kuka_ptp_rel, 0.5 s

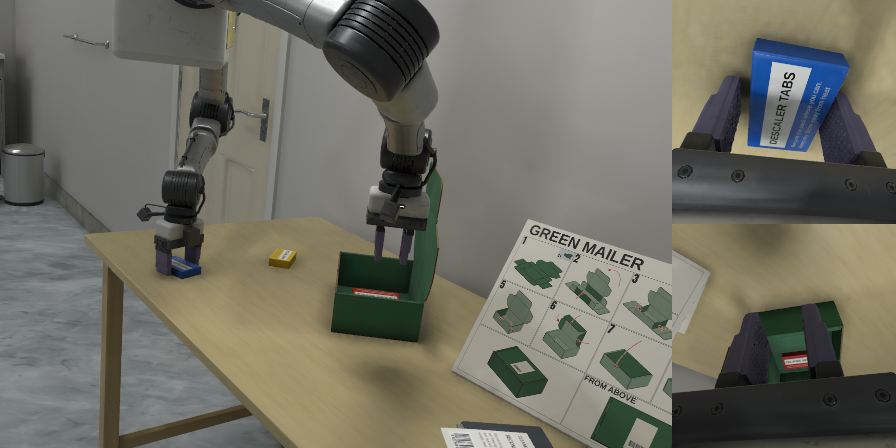R joints 74 52 -113 117 62 -64 -8, 386 -242 209, 0 0 -100, -99 13 0, 30. L joints -1 40 -95 113 -5 -73 52, 2 150 15, 0 0 -100, 68 73 0, 66. Torso joints 542. Base. Camera 159 -1278 542, 12 96 -27, 99 -9 11

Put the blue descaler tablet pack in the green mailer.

L: GRIP(60.0)
